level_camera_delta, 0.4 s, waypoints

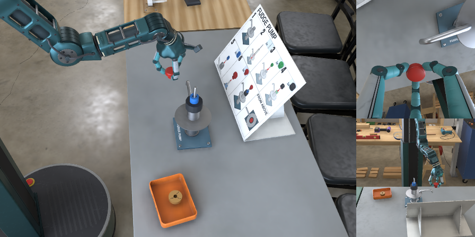R -7 882 952, 1 100 0, -66 1 -75, 34, tips 0 -25 151, 22 13 152, -22 13 152. Base. Camera 1817, 2 77 64, 100 -2 0

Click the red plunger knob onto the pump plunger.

R550396385500524501485t500528484i463478472m538478472 B500500500
